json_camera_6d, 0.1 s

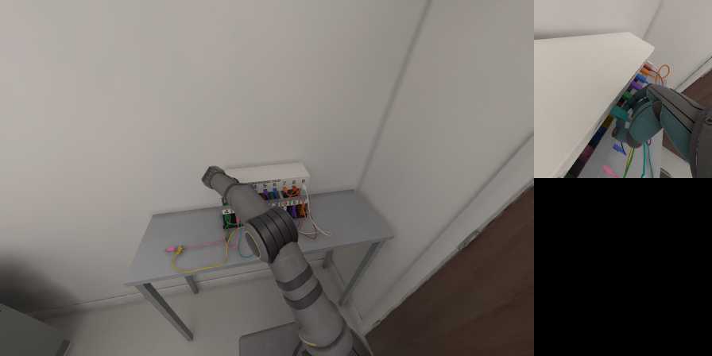R -92 80 768, -10 56 82, 97 -12 20, 4, tips 13 28 90, 15 50 91, 5 38 53. Base. Camera 1543, 0 -81 -59
{"arm": {"position": [-0.092, 0.080, 0.768], "rotation": [-0.215, -0.821, 0.529, 0.971, -0.123, 0.203], "gripper": 0.004, "thumb": [0.013, 0.028, 0.090], "index": [0.015, 0.050, 0.091], "middle": [0.005, 0.038, 0.053]}, "base": [0.000, 0.000, 0.000]}

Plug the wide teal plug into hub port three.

{"arm": {"position": [-0.092, 0.080, 0.769], "rotation": [-0.215, -0.820, 0.530, 0.971, -0.124, 0.202], "gripper": 0.005, "thumb": [0.013, 0.026, 0.090], "index": [0.015, 0.051, 0.091], "middle": [0.005, 0.037, 0.053]}, "base": [0.000, 0.000, 0.000]}
